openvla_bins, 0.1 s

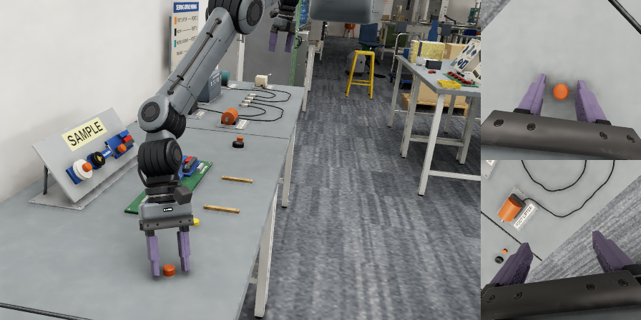R 166 -465 1940, -15 93 33, 71 -13 69, 94. L -132 201 876, 10 99 -7, -93 7 -37, 47. Base. Camera 508, 6 -94 -33

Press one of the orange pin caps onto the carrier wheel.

128 128 128 128 128 128 255 128 128 128 128 128 128 18 128 128 128
